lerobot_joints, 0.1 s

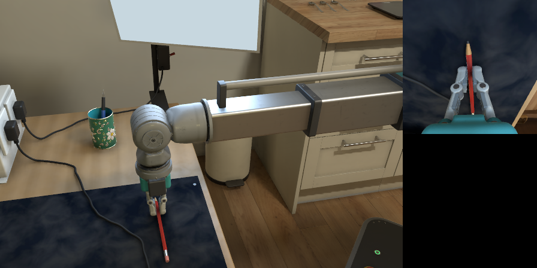R joints -46 173 173 0 -90 -90, 620 597 775, 0 0 -100, -69 -72 0, 6. Torso joints 470. Camera 226 1038 1329, 46 -71 -54, -84 -55 0
{"j1.pos": -46.4, "j2.pos": 172.9, "j3.pos": 172.9, "j4.pos": -0.1, "j5.pos": -90.2, "j6.pos": -89.8, "grip.pos": 8, "t1.pos": 470.1}

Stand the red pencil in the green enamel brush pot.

{"j1.pos": -46.3, "j2.pos": 173.2, "j3.pos": 173.2, "j4.pos": -0.1, "j5.pos": -90.3, "j6.pos": -89.8, "grip.pos": 0, "t1.pos": 469.9}
